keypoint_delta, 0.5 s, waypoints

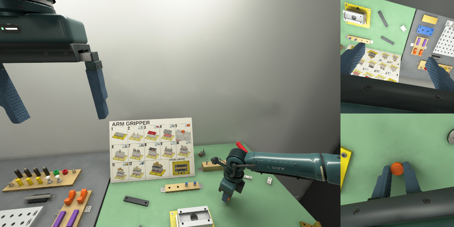R 237 565 355, 0 100 0, 67 0 74, 22. L -168 90 187, 0 100 0, -99 0 -11, 110. Base. Head -6 26. Camera 600, 0 44 90, 100 0 0

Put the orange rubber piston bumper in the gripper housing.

R425412453511499522491499475 L500500499499500501499500501 B500500500
